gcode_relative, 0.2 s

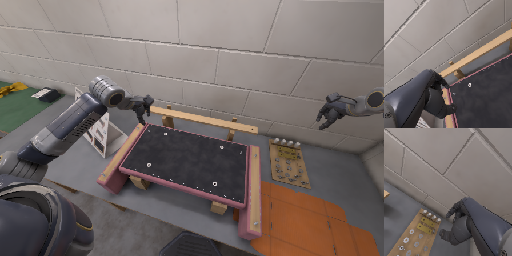R 611 -461 343, 0 0 -100, 99 -15 0, 19, tips 15 23 125, 16 70 126, 6 43 74, -10 40 66, -22 39 60. L 524 278 344, 0 0 -100, -100 -1 0, 25, tips 16 -19 124, 15 -74 125, 6 -44 74, -10 -40 66, -21 -39 59. Base. Camera 112 8 780, 66 11 -75, 16 -99 0

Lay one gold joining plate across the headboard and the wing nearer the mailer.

T1 G91 G1 X-0.1 Y0.5 Z0.3 A0.0 B0.0 C0.0 S19.2
T2 G91 G1 X-0.2 Y0.5 Z0.0 A0.0 B0.0 C0.0 S25.0
M100 (base) 14.1 -36.2 1.8
